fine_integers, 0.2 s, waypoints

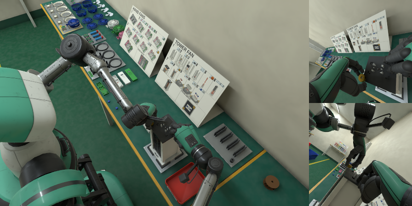R 482 -142 241, 0 72 -70, 0 70 72, 0, tips 21 44 80, 17 48 124, 6 43 75, -10 40 66, -22 39 59. L 434 -61 254, 1 -1 -100, -72 -70 0, 27, tips 15 -26 124, 24 -68 125, 6 -68 125, -10 -40 63, -22 -40 56. Base. Camera 214 -475 985, 31 53 -79, 84 -55 -4
48199,-14187,24061,-18,28908,12174,0,2071,4373,8049,1725,4763,12422,593,4343,7479,-987,4018,6638,-2226,3859,5926,43449,-6050,25391,28936,-12182,234,2684,1534,-2619,12371,2421,-6830,12521,569,-6775,12476,-992,-3993,6273,-2218,-4047,5617,0,0,0

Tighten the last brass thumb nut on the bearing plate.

48212,-14292,23415,2,28975,12096,0,2102,4419,8092,1920,3629,11923,594,4344,7471,-985,4019,6628,-2225,3860,5918,43612,-6050,25417,28621,-13032,53,1943,1535,-2919,12465,2364,-6304,12584,664,-6393,12571,-993,-3998,6592,-2121,-3865,5932,-4,-3,-1
